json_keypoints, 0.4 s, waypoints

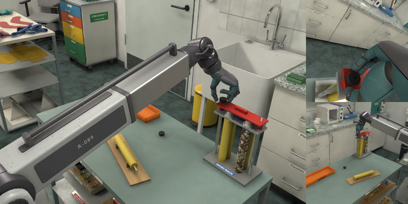R 806 235 276, 0 1 -100, 95 -33 0, 34, tips 15 23 122, 24 72 123, 6 72 123, -8 30 75, -18 32 67. Base. Camera 147 -568 818, 37 79 -49, 91 -41 2
{"arm": {"points": [806.2, 233.4, 395.7, 780.9, 243.7, 275.8, 831.5, 226.3, 275.6], "thumb": [14.8, 23.1, 122.0], "index": [23.7, 71.7, 122.6], "middle": [6.0, 71.6, 123.1], "ring": [-8.4, 30.4, 75.3], "little": [-17.9, 31.6, 67.3]}, "base": [0.0, 0.0, 0.000]}

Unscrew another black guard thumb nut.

{"arm": {"points": [806.7, 236.0, 396.1, 798.2, 260.9, 276.1, 817.4, 211.2, 276.2], "thumb": [14.6, 23.2, 122.0], "index": [23.6, 71.9, 122.6], "middle": [6.0, 71.5, 123.2], "ring": [-8.4, 31.4, 78.3], "little": [-18.0, 32.0, 70.1]}, "base": [0.2, -0.1, 0.000]}
